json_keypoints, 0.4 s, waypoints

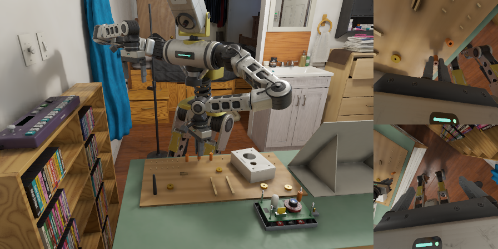R 320 -118 327, 0 0 -100, 0 -100 0, 110. L 288 223 50, 0 0 -100, -40 -92 0, 12. Base. Camera 1013 748 569, -71 -58 -40, -63 78 0
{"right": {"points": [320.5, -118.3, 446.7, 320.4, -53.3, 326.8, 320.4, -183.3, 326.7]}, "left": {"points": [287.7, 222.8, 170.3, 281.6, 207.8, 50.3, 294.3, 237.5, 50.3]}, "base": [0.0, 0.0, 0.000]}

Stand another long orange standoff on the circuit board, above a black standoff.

{"right": {"points": [320.3, -118.4, 446.8, 320.3, -53.3, 326.8, 320.3, -183.3, 326.7]}, "left": {"points": [308.0, 283.7, 213.9, 302.4, 270.2, 93.9, 314.0, 297.1, 93.9]}}
